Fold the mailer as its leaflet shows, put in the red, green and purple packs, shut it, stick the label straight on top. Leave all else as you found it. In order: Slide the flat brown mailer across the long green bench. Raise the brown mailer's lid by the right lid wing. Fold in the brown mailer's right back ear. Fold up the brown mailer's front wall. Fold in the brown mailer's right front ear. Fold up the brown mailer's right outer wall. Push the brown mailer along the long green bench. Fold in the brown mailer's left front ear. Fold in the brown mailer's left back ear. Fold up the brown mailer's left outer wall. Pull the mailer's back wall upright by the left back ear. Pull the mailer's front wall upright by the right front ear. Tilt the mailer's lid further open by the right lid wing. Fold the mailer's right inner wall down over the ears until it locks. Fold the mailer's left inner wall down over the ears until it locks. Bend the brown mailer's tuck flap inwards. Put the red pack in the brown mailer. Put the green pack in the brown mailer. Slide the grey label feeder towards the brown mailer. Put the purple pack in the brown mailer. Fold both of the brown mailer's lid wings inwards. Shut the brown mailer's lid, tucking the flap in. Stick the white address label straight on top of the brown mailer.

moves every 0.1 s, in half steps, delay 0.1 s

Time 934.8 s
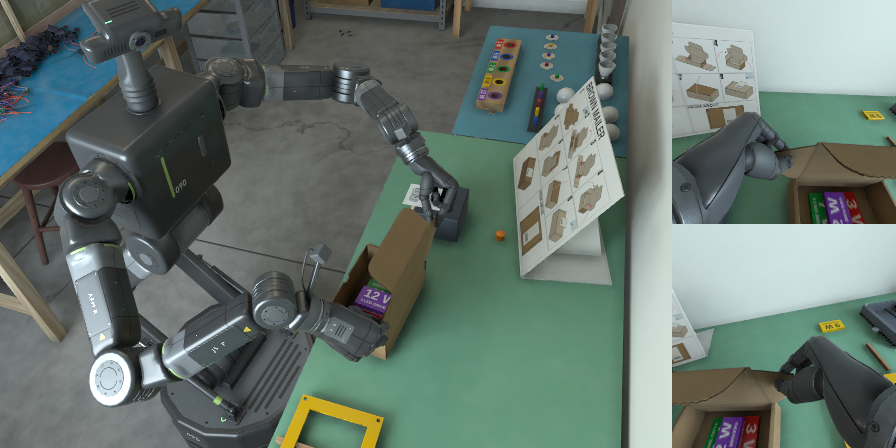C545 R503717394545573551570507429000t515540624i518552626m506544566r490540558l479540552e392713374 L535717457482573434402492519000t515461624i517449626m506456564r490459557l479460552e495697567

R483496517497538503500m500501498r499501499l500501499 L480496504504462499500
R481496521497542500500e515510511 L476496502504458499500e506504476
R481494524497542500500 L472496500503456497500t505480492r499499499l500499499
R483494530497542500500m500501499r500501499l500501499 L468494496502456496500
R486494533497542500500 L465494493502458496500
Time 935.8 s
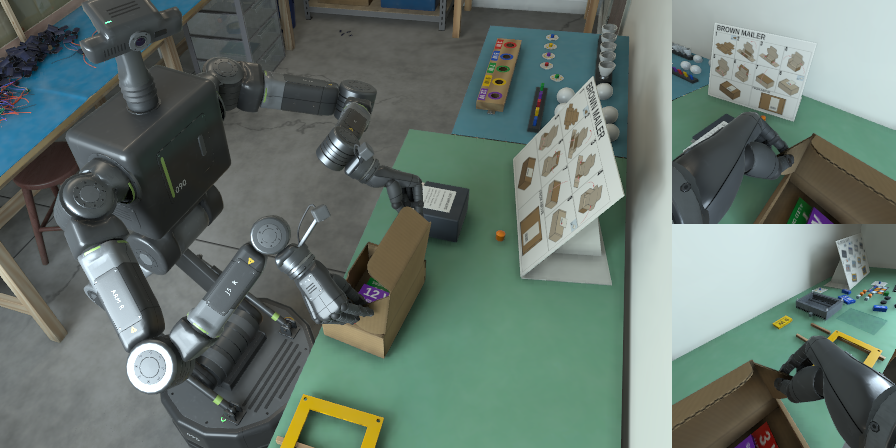C545 R496716403567573511515502401000t516541624i518553626m506545563r490543556l478542551e403719383 L524716456528573438409498458000t517460624i516447626m506455563r490458556l478458551e498702551

R486512549492510481500e505522522 L453514485490490482500
R484518543489506478500e489524515 L454520492490496479500
R478524539488502476500t500519492i503478490e474526509 L453526498488500476500t499481492i504523490r500499500
R473532533485496473500 L454534502485504473500
R472536529484494472500 L455538506484506472500
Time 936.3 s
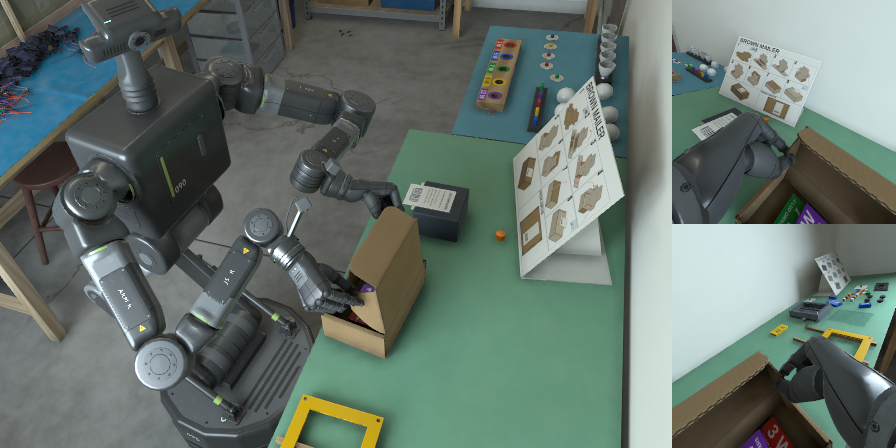C545 R492719411579561498505491401000t518540624i517555626m506545563r490543555l478542551e403725387 L516719456545561435414510449000t519460624i516445627m506455563r490458556l478458551e496707546

R471542525483492470500 L460544508485508470500t498482493e472550526
R473546523484492472500 L465546508485510470500e465558533
R476550521484490472500 L470550507485510470500e457562536
R480552517482490473500 L474552506487510472500e453560537
R482554513482490473500 L478554505488510471500e452556536
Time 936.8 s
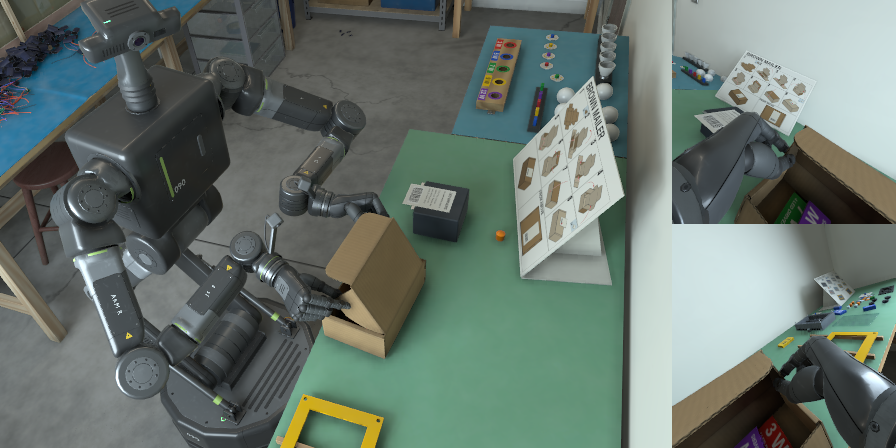C545 R485727415592539493503475403000t517540624i516555626m506545563r490543555l478542551e390732387 L509727460557539427418525449000t518460624i517445627m506455563r490457556l478458551e489719553

R485556507484492475500 L484556506490510472500e453548534
R488550502486492480500 L490550506492510475500e465532530
R490544498488492486500t499520492i504477490 L494544505497510481500
R493532495493492495500 L497532503499506490500
Lt497480492
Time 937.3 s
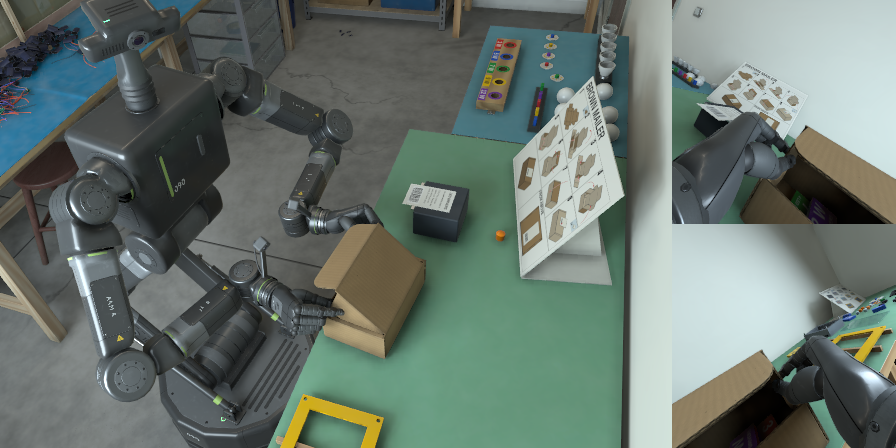C545 R482735416598518493501462407000t518537625i517553626m506545563r490543555l478542551e381735388 L506735462560519422422538449000t518462625i517446626m506455563r490457556l478458551e480728559

R499514496
R499512496500498506500 L500512497505504503500
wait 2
Rt498522492
R502500499500500500500 L502500499500500500500
hold
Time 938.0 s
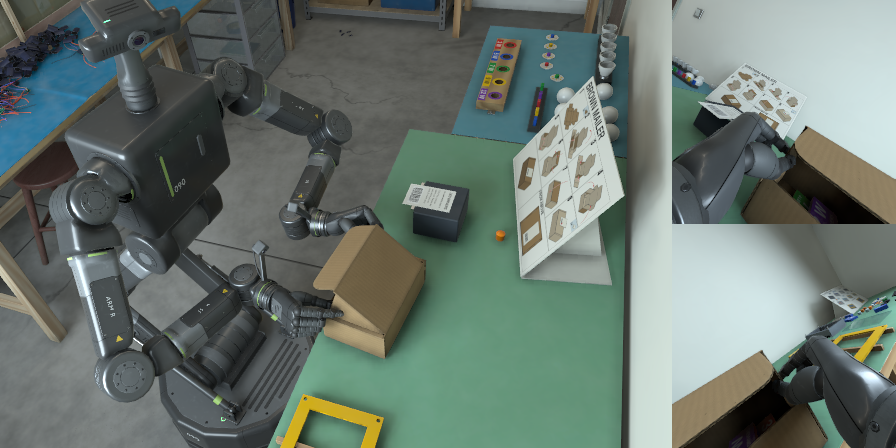C545 R482735416598517494501461408000t518537625i516552626m506545563r490543555l478542551e380735388 L506735462560517422423538449000t518462625i517446626m506455563r490457556l478458551e480729560

hold
R500504497
hold
R500498500500500500500 L500498500500500500500
Rt498523491
hold
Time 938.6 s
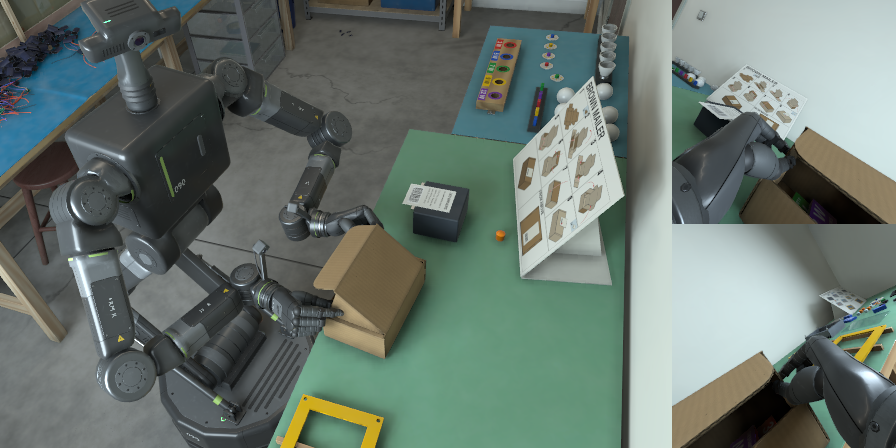C545 R482735416599515492498461408000t516536625i516552626m506545563r490543555l478542551e381736389 L506735462562515423424538447000t517463625i517447626m506455563r490457556l478458551e479729559

hold
Lt497478491
Rt498514495i502487495 Lt498487496i502514495
Rt500502499i501498499 Lt499498499i500502499
Rt500499500i500501500 Lt500501500i500499500
Rt500499500i500501500 Lt500501500i499498500
Rt500499500i500502500 Lt500500499i500497500
Rt500498500i500502500 Lt500501499i500496500
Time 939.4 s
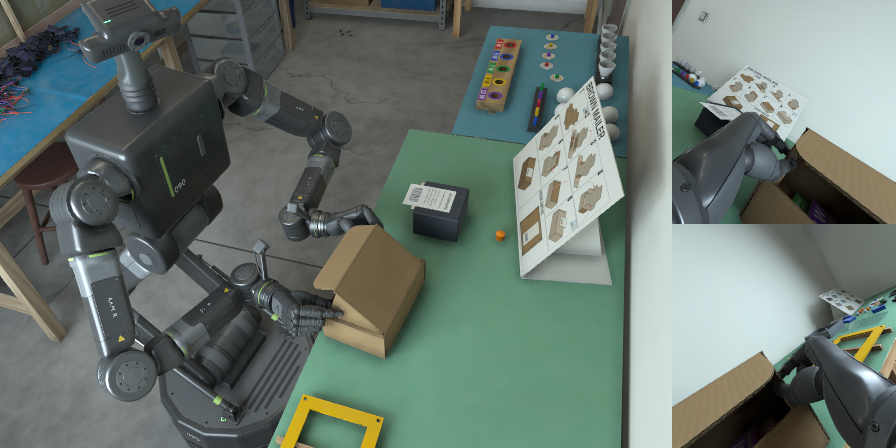C545 R482735416599515492498461408001t516534625i516554626m506545563r490543555l478542551e380736389 L506735463562515423424538447000t517466626i518448626m506455563r490457556l478458551e479729559

Rt500494499i499509499m500499503r500499502l500499502 Lt499505499i498487500m500501503r500501502l500501502
Rt499492500i498513499r500499504l500499503 Lt498509499i497478499m500501506r500501504l500501503
Rt499496500m500499507r500498507l501498506 Lt498507499i497483497l501502506
Rt499499500i499504500m500499504r500500505l500499504 Lt499502500i499495499m500500504r500501506l500501504
Rr500500503 Lt499498500i500504500m500500502
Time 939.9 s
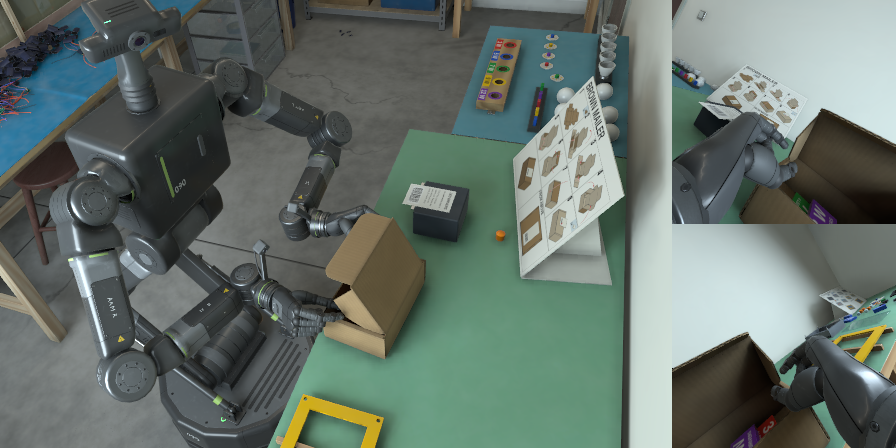C545 R482735416599515492499461408013t515527625i515566625m506544566r490541560l478541554e380736389 L506735462561515422424538448016t516474624i515430625m506456568r490458559l478459554e479729559

Rm500499504r500500502l500500502 Lm500500502r500501505l500500502
Rm500499504r500500502 Lm500500502r500501503
Ri500499500r500500502 Lm500500502r500500502l501500502
Rm500500502r500500502l501500501 Lm500500502r500500501
Rm500501502 Lm500500502
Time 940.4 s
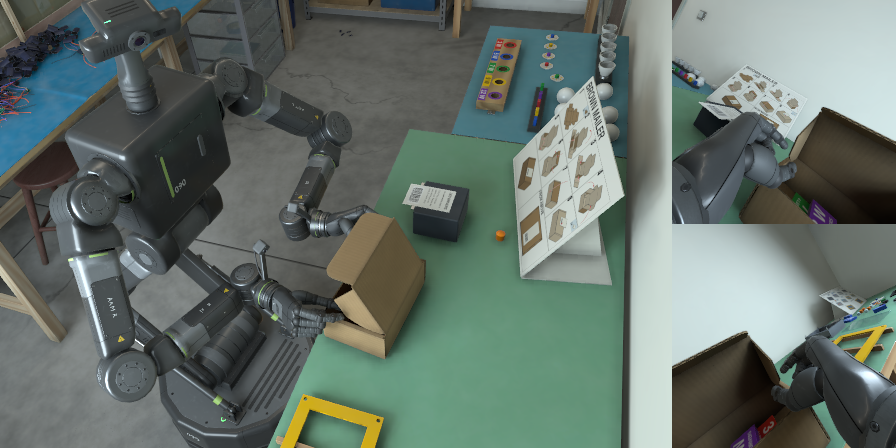C545 R482735416599515492499461408011t515528625i515566625m507542573r490541565l478540558e380736388 L506735462561515422424538448012t515472624i515434625m506457571r490460566l478460558e479729559

Rl500500501 Lm500500502l500501501
Rr500499501l500499501 L500500500m500500502
Lm500500502
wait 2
R485506497t500495500i500504500 L492504512t500506500i500495500l501500500
R471510493498500501500t500490500i500510500 L485508523503500500500t500511500i500489500
R461504491498498507500t500487500i500513500 L483504533507502502500t500516500i500484500
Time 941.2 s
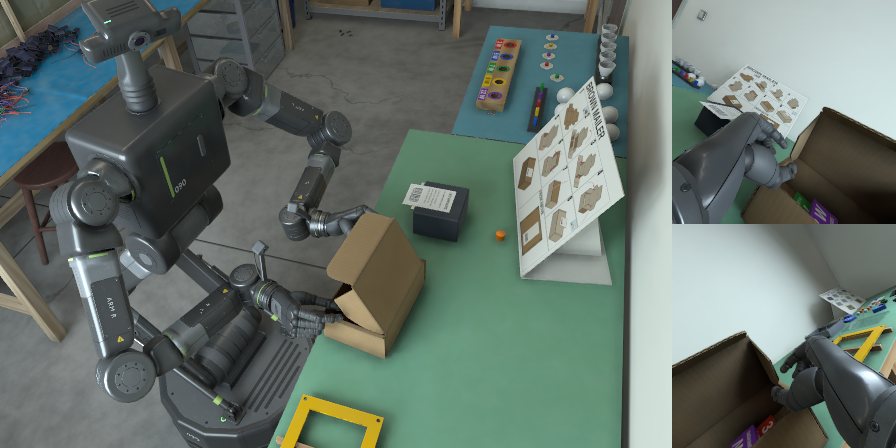C545 R481735416599515492499461408015t515526625i515568625m507543574r490540566l478539559e380736388 L506736463561515422424538448016t515475624i515432625m506457574r490460566l479461559e479729560

R464492491496498514500 L486492533514502504500t500514500i500486500
R474486488492496525500 L495486528525504508500i500492500
R484486487489496533500 L504484520533504508500
R491484484487494537500e496462464 L509484514537506510500e523460525
R496484485488494539500 L509486511539506512500e525458518
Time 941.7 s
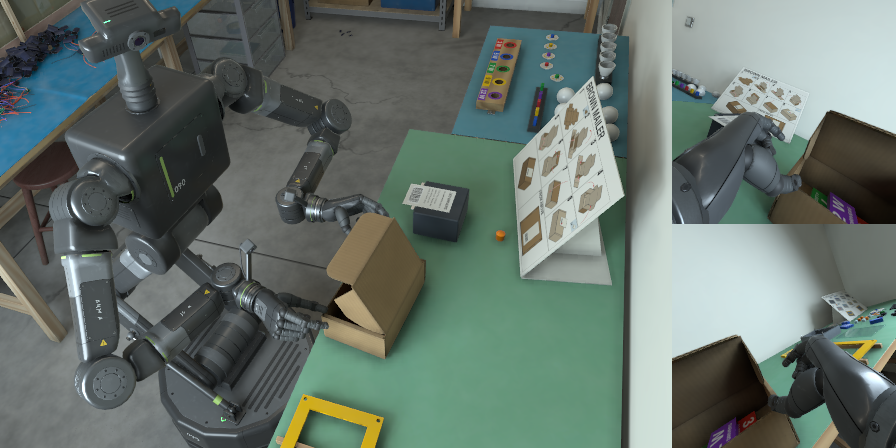C545 R474734413595532494508457410032t515515625i515579625m507543574r490540566l478539559e373731383 L504734470558532425421543457039t515491624i515416625m506457574r490460566l479461559e480725568

R496486485487494540500 L508486512540506513500
R496486485488494542500 L509486514542506512500
R494486487488494542500 L509486514542506512500
R496484485487494540500 L510486512542506512500
R496486485487494540500 L509486511540506513500
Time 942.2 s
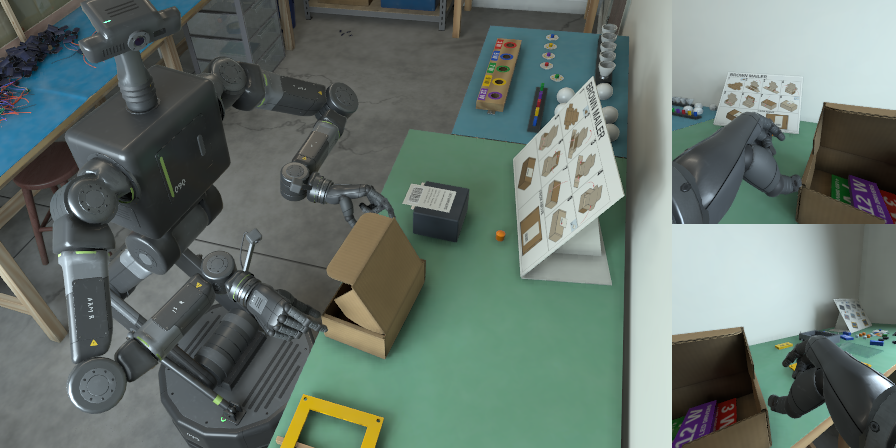C545 R472733410582557494526454415032t515515625i515579625m507543574r490540566l478539559e374723376 L506733473551557436415546474040t515491624i515416625m506457574r490460566l479461559e485716571

R496486485487494540500 L509486511539506512500
R497486487488494539500e527462480 L509486511539508512500e525458492
R497488487487494540500 L511486509540508510500
R501490486487494540500 L511488507542506512500
R504490486488494542500 L511490504542506512500
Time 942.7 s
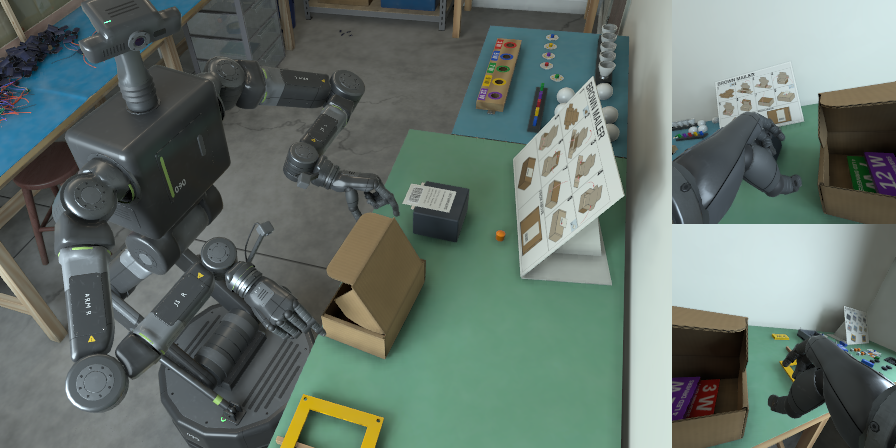C545 R470731406557582489546457422032t515515625i515579625m507543574r490540566l478539559e380715371 L508731476540582459410542495040t515491624i515416625m506457574r490460566l479461559e490707571

R508492485488494542500 L513492500540506513500
R511494488488492539500 L516494494539506512500
R514490488487492537500 L519494492537508510500
R516478491490490535500 L523494491535512510500
R519452497492484528500 L532496494526520506500
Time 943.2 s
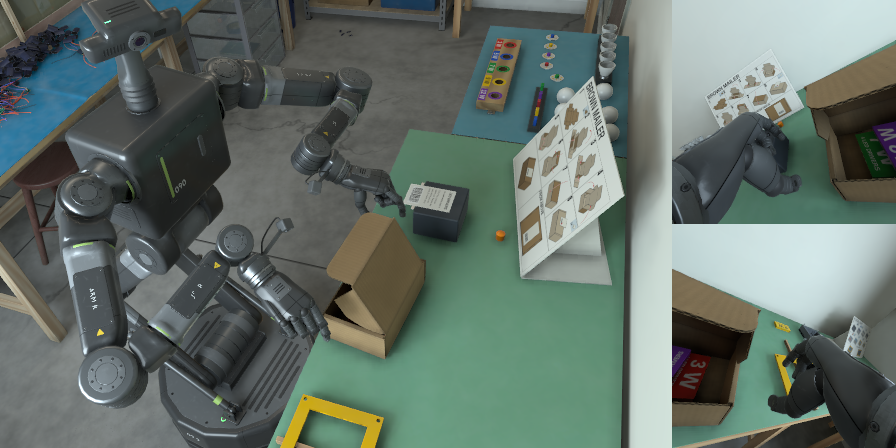C545 R472729402529594483563468429032t515515625i515579625m507543574r490540566l478539559e389709370 L512730477530594485406532513040t515491624i515416625m506457574r490460566l479461559e495701563

R518428506494478521500e538448492 L539500496517528504500e504468523
R520406514496472514500e536440490 L547502497508534501500
R525398523501470510500e537440495 L550502497503540500500
R538410541502468509500 L550504491500542500500
R549432558502466509500 L548504486500542500500
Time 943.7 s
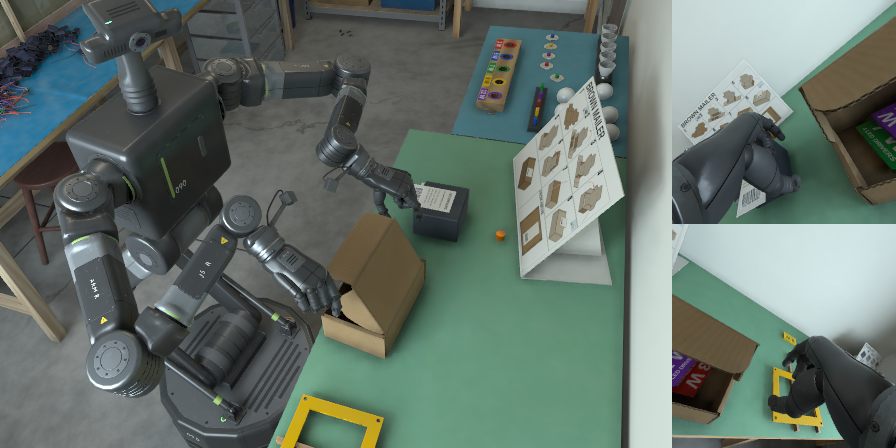C545 R477711405518597484580476445032t515515625i515579625m507543574r490540566l478539559e399697369 L522731475525596490412527540040t515491624i515416625m506457574r490460566l479461559e496694568

R560456577501466507500 L542506475500542500500
R567472588501466507500 L535506467497542500500
R570480595502468506500 L532506460497544500500
R570482595502468506500e578480555 L529508457499544498500
R566482591502470506500e569476554 L528506455500544500500
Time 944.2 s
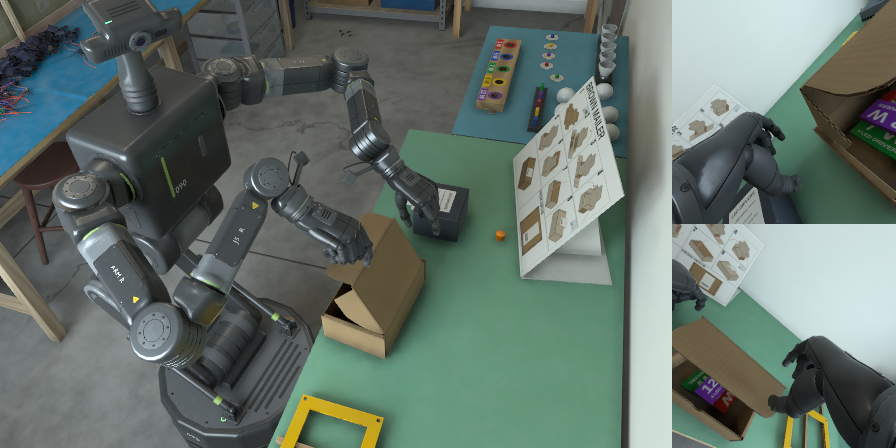C545 R491703422515598489592482466032t515515625i515579625m507543574r490540566l478539559e416691378 L530733469520596483429527565040t515491624i515416625m506457574r490460566l479461559e495691572

R559482581501472504500 L528508455500542500500
R543486560501478504500 L529506457500542500500
R528490539501484502500 L528508455500542500500
R513494518 L525506455500542500500
L518508453499542498500
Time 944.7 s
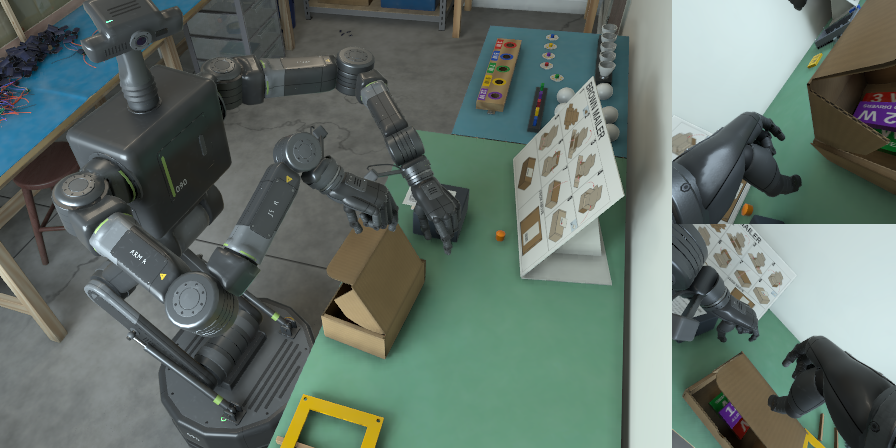C545 R504700440512599493598487486032t515515625i515579625m507543574r490540566l478539559e429687388 L538735457511597477458526587040t515491624i515416625m506457574r490460566l479461559e498688565

L504508455499542498500e512508446
L491512455499542498500
R496498498500500500500 L480512454500544500500
L473516455500544500500
L471516454500544500500
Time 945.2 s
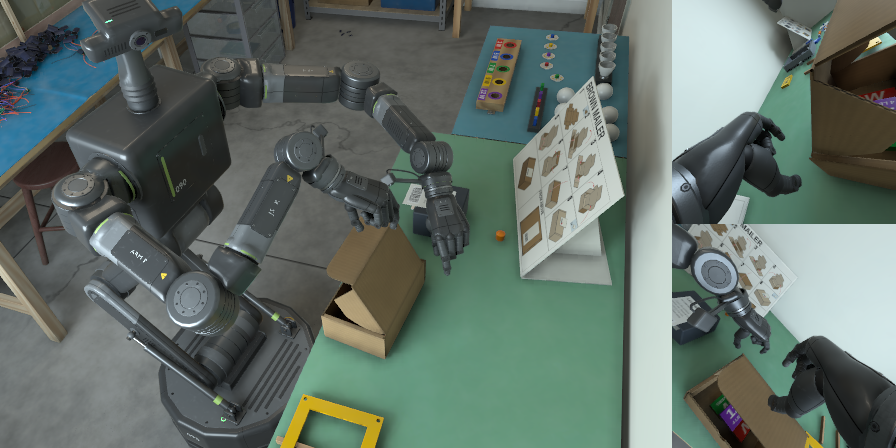C545 R504700440512599493598487487032t515515625i515579625m507543574r490540566l478539559e430687389 L538738447503597474490526596040t515491624i515416625m506457574r490460566l479461559e501690552

R497498500 L471516454500544500500
L471514454500544500500
L471514454502542499500
L473514455500542497500
L473514455500542497500
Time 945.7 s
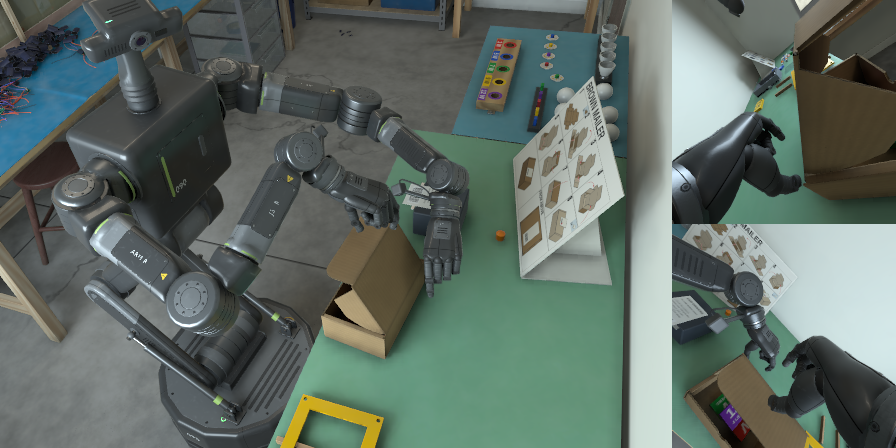C545 R504700440512599493598487487032t515515625i515579625m507543574r490540566l478539559e430687389 L532743436494597475523526594040t515491624i515416625m506457574r490460566l479461559e500697535

L475512461500536500500
L478510468500530500500
L487504482500518500500
L494500492
hold
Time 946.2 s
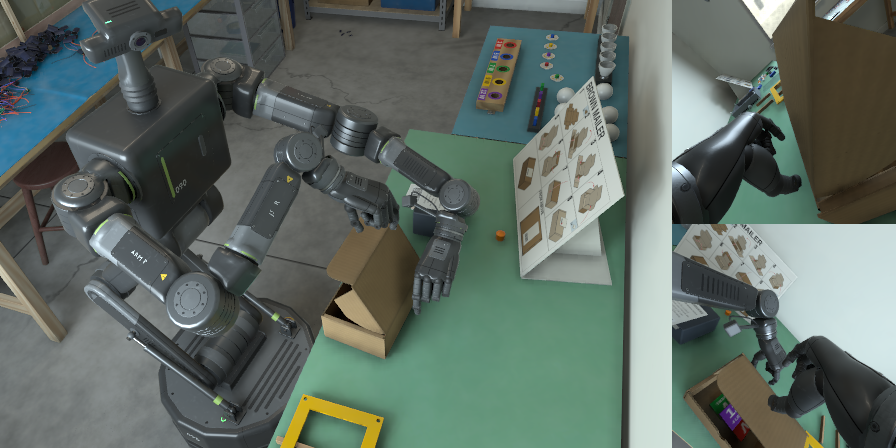C545 R504700440512599493598487487032t515515625i515579625m507543574r490540566l478539559e430687389 L527745428488597477545526585040t515491624i515416625m506457574r490460566l479461559e496697515

hold
hold
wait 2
L496496501
hold
hold
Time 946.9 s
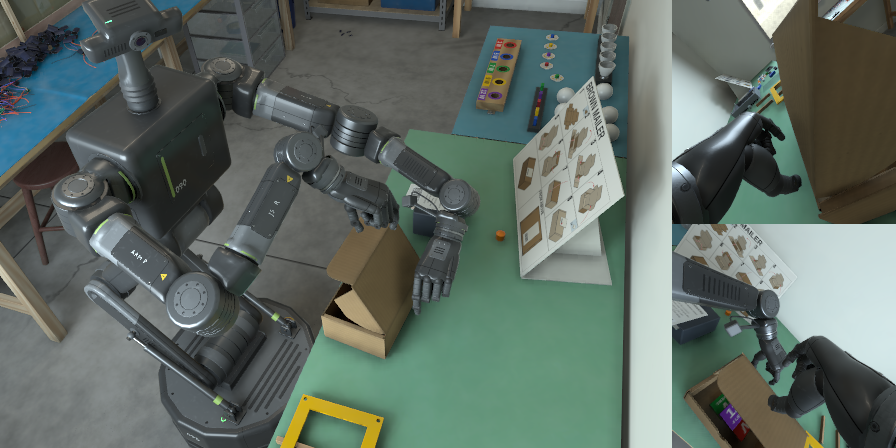C545 R504700440512599493598487487032t515515625i515579625m507543574r490540566l478539559e430687389 L527745428488597477545526585040t515491624i515416625m506457574r490460566l479461559e496697515

hold
R492510506 L486498512
R489522512 L476498521e513506547
R486536514 L471500525
R486538514 L474498519
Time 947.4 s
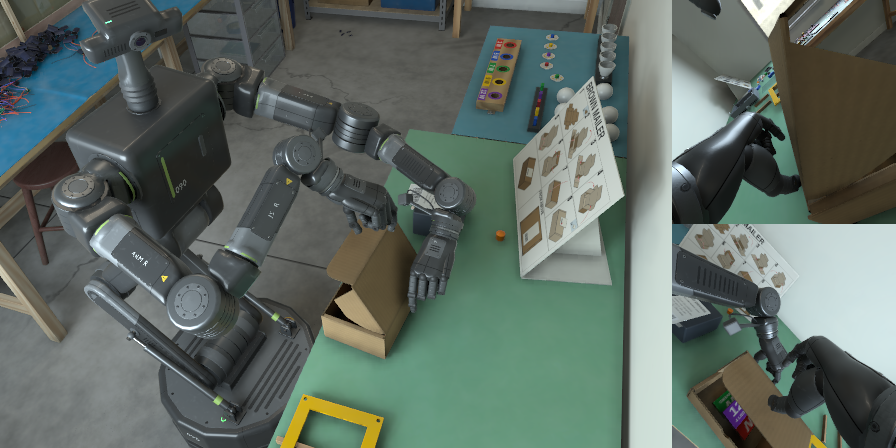C545 R503703441512599494598487487032t515515625i515579625m507543574r490540566l478539559e430688389 L524745431488597477545526585040t515491624i515416625m506457574r490460566l479461559e497698520

R488540510 L483498511
R488538508499500498500 L491498505
R488538505497500497500
R485538504498500494500
R484538506496500493500
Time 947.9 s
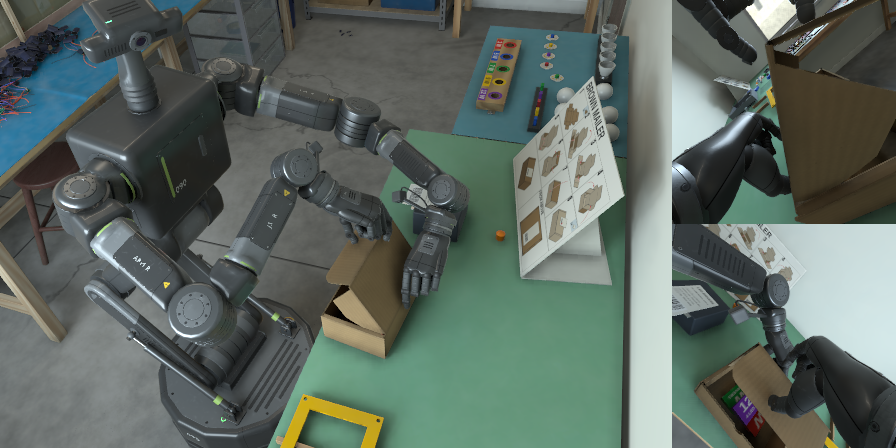C545 R501712444514599492598486487032t515515625i515579625m507543574r490540566l478539559e428694389 L522746433488597477545526585040t514491624i515416625m506457574r490460566l479461559e498698525

R485540507495500488500
R488540505491500484500 Lt502499500
R490540503489500481500t500499499e484526493
R493538504486500475500e482526494
R496538501485502470500e481530496
